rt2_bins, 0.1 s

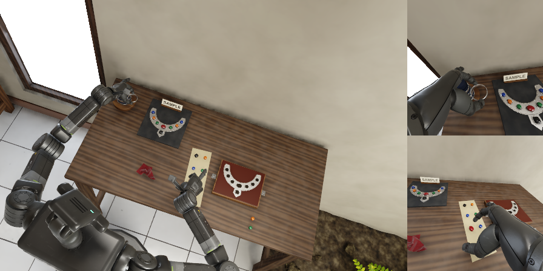R 448 -203 942, 15 38 -91, 92 -38 0, 95, tips 20 9 124, 21 84 125, 4 153 102, -10 37 59, -21 38 54. L 689 214 969, 16 -40 -90, -92 -39 1, 75, tips 21 -29 124, 22 -85 127, 4 -153 102, -10 -38 59, -21 -37 55. Base. Camera -96 -307 2462, 46 8 -88, 42 -90 14

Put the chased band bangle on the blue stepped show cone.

0 128 128 128 128 128 128 4 128 128 128 128 128 128 128 128 128 128 128 128 128 128 128 135 141 128 128 127 133 95 128 128 128 128 128 128 128 128 128 128 128 128 128 128 128 128 128 128
